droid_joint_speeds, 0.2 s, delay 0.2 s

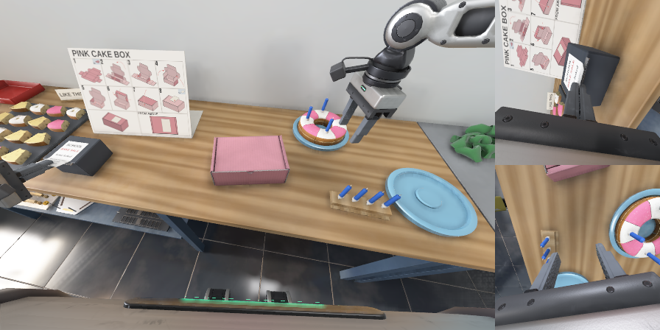R joints 121 46 -125 98 110 -77 -51, 459 -247 197, 0 0 -100, 100 8 0, 60. L joints 151 129 -142 79 118 -43 -161, 399 602 89, 92 -13 -38, -37 5 -93, 0. Torso joints 460. Base. Head 2 52. Camera 115 3 476, 62 2 -79, 3 -100 0

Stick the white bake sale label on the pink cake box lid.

[0.00, 0.00, 0.00, -0.01, 0.00, 0.00, 0.00, 0.46, -0.32, 0.01, 0.35, 0.21, 0.00, -0.08, 0.15, 1.00, 0.000, 0.000, 0.000, 0.00, 0.00, 0.00]
